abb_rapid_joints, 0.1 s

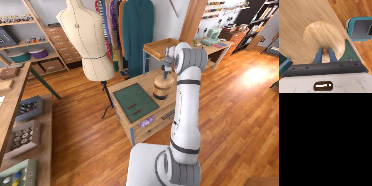R joints 1 41 72 0 67 86, 705 -11 238, -1 0 -100, -100 -6 1, 21. Torso joints 526. Camera 4 157 757, 68 6 -73, 9 -100 0
MoveAbsJ [0.8,40.9,72.4,-0.3,66.9,85.6], vmax, fine, tool0;
g_MoveTo 21.2;
Set_torso [526.0];

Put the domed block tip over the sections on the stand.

MoveAbsJ [0.9,40.9,72.7,0.1,66.6,85.4], vmax, fine, tool0;
g_MoveTo 0.1;
